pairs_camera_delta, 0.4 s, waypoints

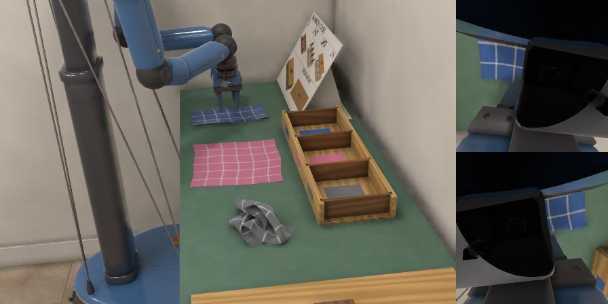R 2 -155 1905, 5 81 58, 99 -11 7, 46. L -6 -194 1979, 8 93 37, -99 11 -6, 46. Base. Camera 825, -7 -88 -47

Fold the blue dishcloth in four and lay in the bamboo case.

R: position x=+2 y=+35 z=+14 rotation rx=+0.0 ry=+0.4 rz=+0.3 | L: position x=+1 y=+31 z=+21 rotation rx=-0.4 ry=+0.2 rz=-0.5 | base forward=+0 left=+0 turn_left=+0.0
